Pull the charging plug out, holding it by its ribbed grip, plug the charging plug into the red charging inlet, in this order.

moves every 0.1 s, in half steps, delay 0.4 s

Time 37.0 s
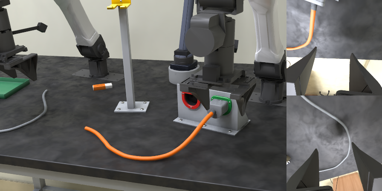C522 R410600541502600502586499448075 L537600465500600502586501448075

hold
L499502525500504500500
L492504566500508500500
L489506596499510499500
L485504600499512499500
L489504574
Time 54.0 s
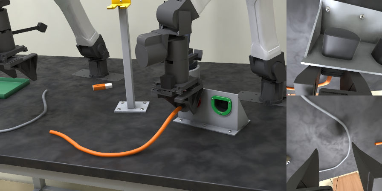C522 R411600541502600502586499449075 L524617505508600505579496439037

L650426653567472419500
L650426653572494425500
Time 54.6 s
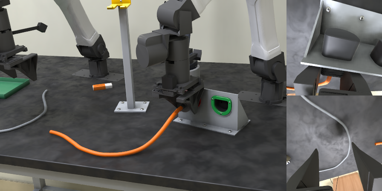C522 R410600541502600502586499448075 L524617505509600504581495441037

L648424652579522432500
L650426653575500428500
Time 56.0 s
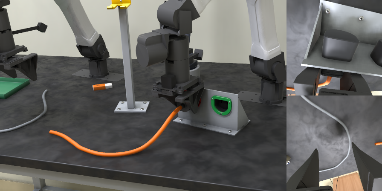C522 R410600541502600502586499449075 L524617505508600505579497438037

L458500462483502518500
L458500459482502519500
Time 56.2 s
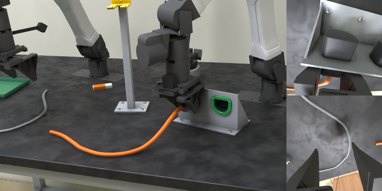C522 R410600541502600502586499448075 L523617505507600504581497441037

L458500459
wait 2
L481500479491500508538
L497500497499500501500
L501500499500500500500
L499496496
L496472496
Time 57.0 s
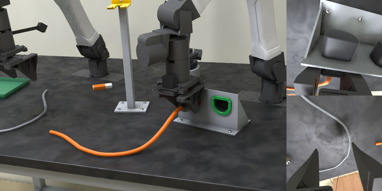C522 R410600541502600502586499448075 L523617505506600504581497441037

L496442493497500503500
L491414487496500504500
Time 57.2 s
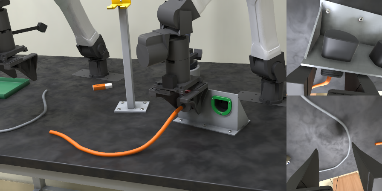C522 R410600541502600502586499448075 L523617505507600505581497441075

L487402482496500504500
L488412481496500504500
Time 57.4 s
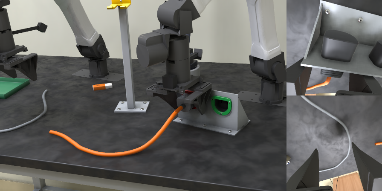C522 R410600541502600502586499448075 L523616505507600505581497441075

L491430484
L495460488
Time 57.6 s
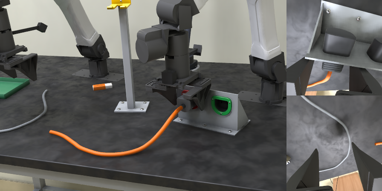C522 R410600541502600502586499448075 L523610504506600504581497441075

L499484493
hold
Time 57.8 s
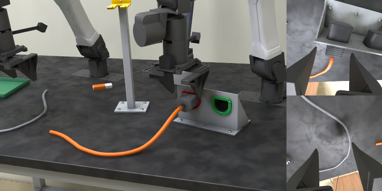C522 R410600541502600502586499448075 L521600502505600502581498441075

hold
hold
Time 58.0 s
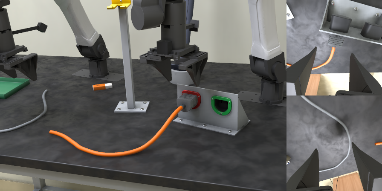C522 R410600541502600502586499448075 L520594501504600501581498441075

hold
hold
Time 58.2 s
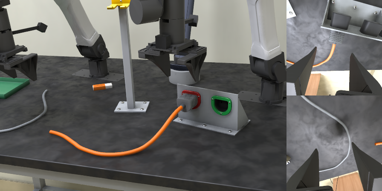C522 R410600541502600502586499448075 L520593501504600502581498441075

hold
hold
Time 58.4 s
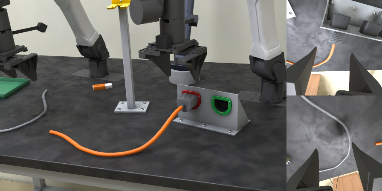C522 R410600541502600502586499448075 L520593501504600502581498441075

hold
hold
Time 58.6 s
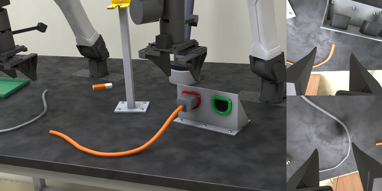C522 R410600541502600502586499448075 L520593501504600502581498441075

hold
hold
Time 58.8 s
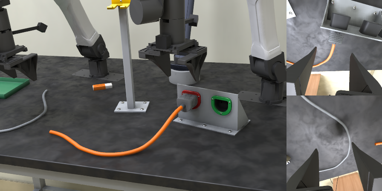C522 R410600541502600502586499448075 L520593501504600502581498441075

hold
hold
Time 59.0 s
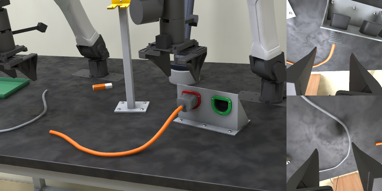C522 R410600541502600502586499448075 L520593501504600502581498441075

done
